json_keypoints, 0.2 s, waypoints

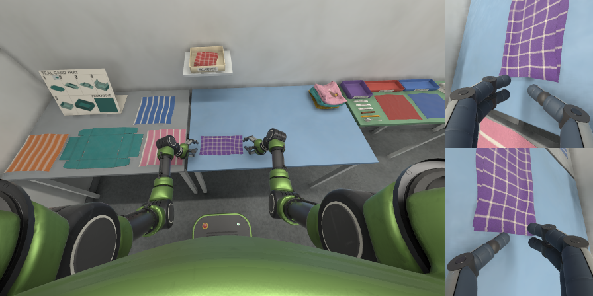R 584 -175 814, 56 54 -63, 74 3 68, 25, tips 0 -22 145, 12 20 147, -12 21 147. L 586 146 806, 61 -50 -62, -72 -2 -69, 24, tips 0 21 145, 12 -20 147, -12 -20 147. Base. Camera 99 -3 1673, 48 -2 -88, -4 -100 0
{"right": {"points": [517.2, -239.4, 889.7, 567.7, -175.5, 798.8, 600.9, -174.2, 829.2], "thumb": [0.0, -21.6, 145.4], "index": [11.5, 20.5, 146.5], "middle": [-11.5, 20.5, 146.7]}, "left": {"points": [512.9, 205.8, 880.8, 570.0, 145.6, 791.4, 601.5, 146.6, 821.4], "thumb": [0.0, 20.9, 145.4], "index": [11.5, -19.8, 146.8], "middle": [-11.5, -19.8, 146.7]}, "base": [0.0, 0.0, 0.000]}

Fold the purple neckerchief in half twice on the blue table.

{"right": {"points": [526.3, -240.1, 897.0, 570.5, -174.5, 803.9, 605.2, -171.1, 834.1], "thumb": [0.0, -21.7, 145.3], "index": [11.5, 21.1, 146.5], "middle": [-11.5, 21.4, 146.7]}, "left": {"points": [513.5, 202.5, 891.9, 571.2, 146.0, 800.4, 604.4, 148.9, 830.5], "thumb": [0.0, 21.0, 145.4], "index": [11.5, -19.4, 146.7], "middle": [-11.5, -19.4, 146.6]}, "base": [0.2, 0.1, 0.000]}
